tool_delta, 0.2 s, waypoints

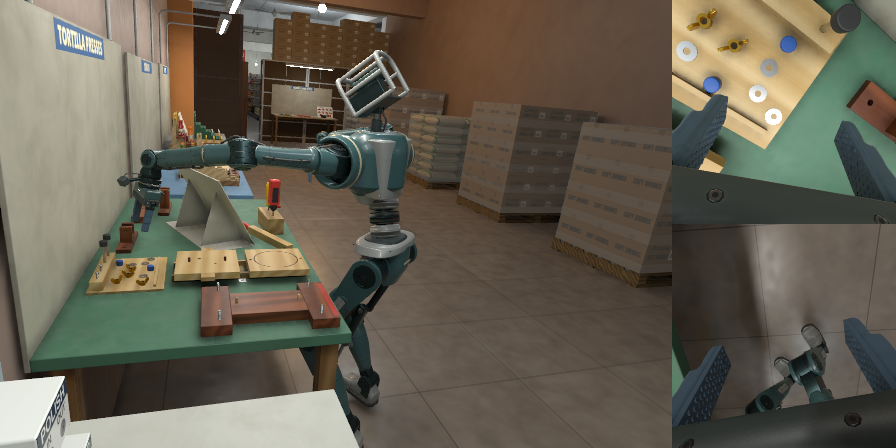R -49 419 2151, 0 100 -1, 90 1 44, 91. L -591 444 1322, -21 97 -8, -64 -7 76, 86. Base. Camera 1387, 2 29 96, 100 -8 0

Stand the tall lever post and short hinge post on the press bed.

R500500500 L500499499500500500500 B544484457
